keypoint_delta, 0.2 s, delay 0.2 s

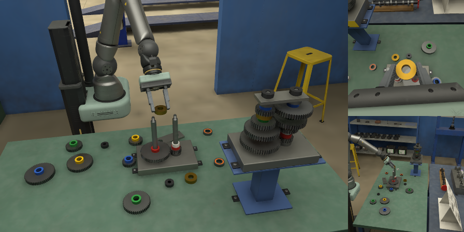R -61 552 897, 19 71 -68, -96 0 -27, 45. Base. Camera 797, -1 55 84, 100 2 0

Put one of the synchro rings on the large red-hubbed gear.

R474507491490500498509500503 B500500500
